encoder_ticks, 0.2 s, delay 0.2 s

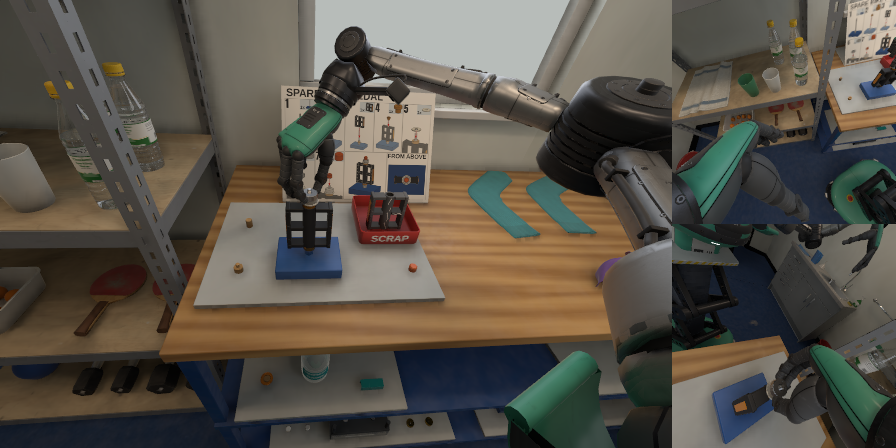R joints 115 50 -101 77 136 -86 -78, 520 -208 1029, -1 0 -100, -25 97 0, 20, tips 14 29 124, 24 65 125, 6 63 125, -10 40 63, -21 40 56. L joints 93 71 -34 96 103 -115 32, 402 346 1208, -32 -29 -91, -95 13 29, 96, tips 15 12 123, 21 -106 124, 4 -106 125, -13 -107 122, -28 -104 102. Torso joints 227. Base. Head -28 32. Camera 143 -42 1289, 67 -40 -63, -47 -88 7
3353,2613,894,2923,3599,1069,1159,20,14,29,124,24,65,125,6,63,125,-10,40,63,-21,40,56,3101,2859,1658,3139,3219,742,2413,96,15,12,123,21,-106,124,4,-106,125,-13,-107,122,-28,-104,102,227,0,0,2048,1729,2408

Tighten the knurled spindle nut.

3472,2783,799,3206,3373,1385,1780,5,17,40,122,23,57,124,6,57,123,-10,40,59,-21,40,53,3099,2860,1658,3141,3219,743,2414,96,15,12,123,21,-106,124,4,-106,125,-13,-107,122,-28,-104,102,228,0,0,2048,1729,2408
